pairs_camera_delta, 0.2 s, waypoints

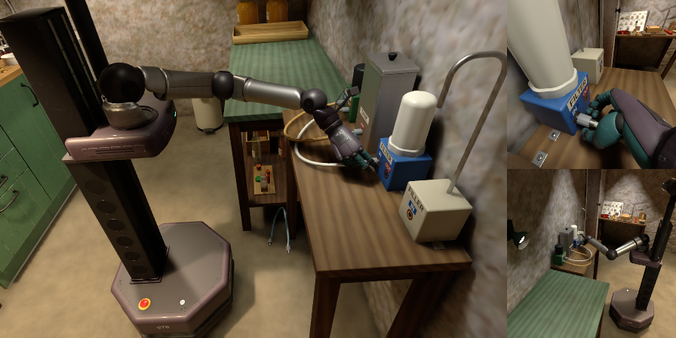R 337 -23 883, 68 55 48, 6 62 -78, 28, tips 15 25 124, 24 68 125, 6 68 125, -10 41 64, -21 39 59. Base. Camera 1402, -7 -78 -62

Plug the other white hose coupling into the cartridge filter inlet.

position x=-1 y=+0 z=+0 rotation rx=-0.2 ry=+0.3 rz=-0.5 grip=-1 thumb thumb_x=+0 thumb_y=+0 thumb_z=+0 index index_x=+0 index_y=+0 index_z=+0 middle middle_x=+0 middle_y=+0 middle_z=+0 ring ring_x=+0 ring_y=+0 ring_z=+1 little little_x=+0 little_y=+1 little_z=-1 | base forward=+0 left=+0 turn_left=+0.0
